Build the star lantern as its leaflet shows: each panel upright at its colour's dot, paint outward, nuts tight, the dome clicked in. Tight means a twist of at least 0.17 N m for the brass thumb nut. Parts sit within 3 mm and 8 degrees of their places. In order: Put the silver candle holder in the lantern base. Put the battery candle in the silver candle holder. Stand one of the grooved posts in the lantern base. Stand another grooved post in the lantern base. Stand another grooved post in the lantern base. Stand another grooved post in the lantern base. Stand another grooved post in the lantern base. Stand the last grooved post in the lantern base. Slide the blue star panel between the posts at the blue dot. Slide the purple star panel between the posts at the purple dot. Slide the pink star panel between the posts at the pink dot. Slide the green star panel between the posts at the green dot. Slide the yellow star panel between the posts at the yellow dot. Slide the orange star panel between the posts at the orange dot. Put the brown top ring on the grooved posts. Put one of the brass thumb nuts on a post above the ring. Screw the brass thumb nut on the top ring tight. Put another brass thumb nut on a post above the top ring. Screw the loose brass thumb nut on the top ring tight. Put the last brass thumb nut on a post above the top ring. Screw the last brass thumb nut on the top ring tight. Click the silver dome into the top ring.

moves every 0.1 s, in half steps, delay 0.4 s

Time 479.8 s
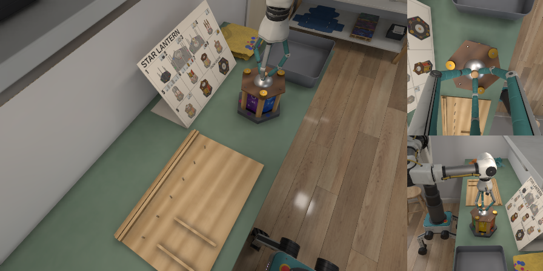C558 R539633390500600500558500419022t500482698i515508698m486508699e624562363

hold
R500490496
R500478496
R503458490
R508438481
R516426461
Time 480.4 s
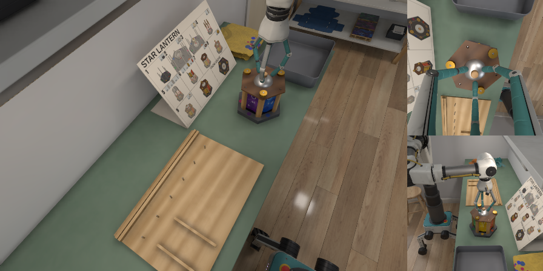C558 R539633390500600500558500419039t500474700i522513699m478513699e624562363

R526424442
R528434438
R523450448
R513468465
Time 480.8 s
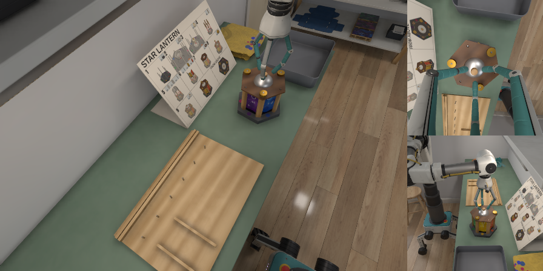C558 R539628389500600500558500419039t500474700i522513699m478513699e624561362

R508484481
hold
hold
hold
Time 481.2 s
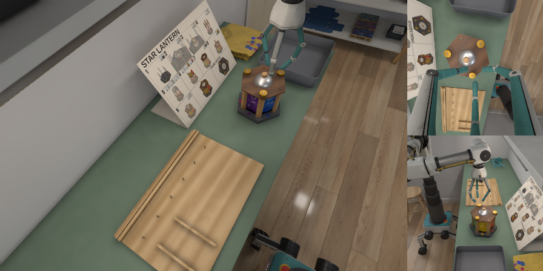C558 R543618381500600501558501419039t500474700i522513699m477513699e629557361

hold
hold
hold
hold
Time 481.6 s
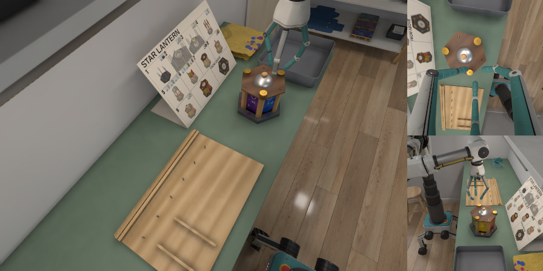C558 R544616379500600500558500419039t500474700i522513699m477513699e630557360

hold
hold
hold
hold
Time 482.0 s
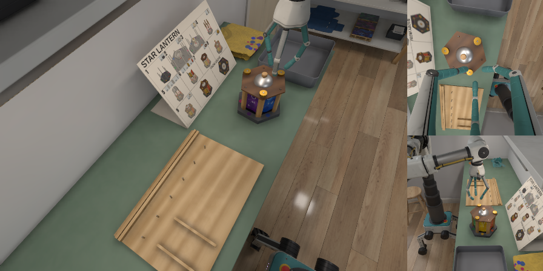C558 R544616379500600500558500419039t500474700i522513699m477513699e630557360

hold
hold
hold
hold
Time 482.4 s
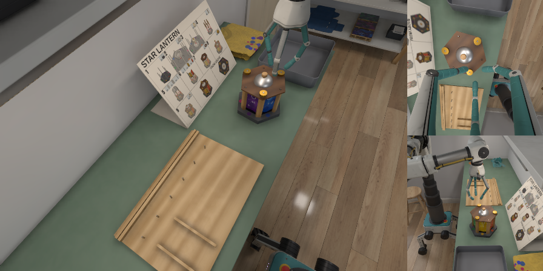C558 R544616379500600500558500419039t500474700i522513699m477513699e630557360

done
